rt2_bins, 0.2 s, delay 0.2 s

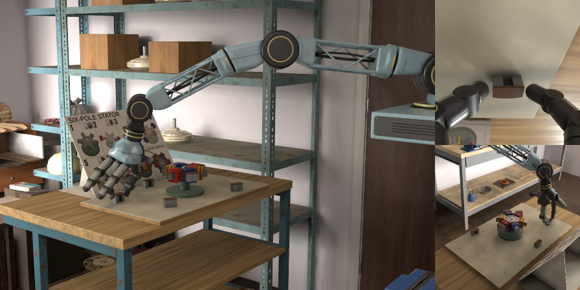R 845 614 900, 23 13 -97, -12 99 11, 46, tips 0 -36 175, 30 125 157, 0 34 178, -30 125 156. Camera -572 1931 1385, 60 -78 -17, -79 -61 0

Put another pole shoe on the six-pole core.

0 128 128 128 128 128 128 222 128 140 124 128 123 132 128 110 122 128 123 132
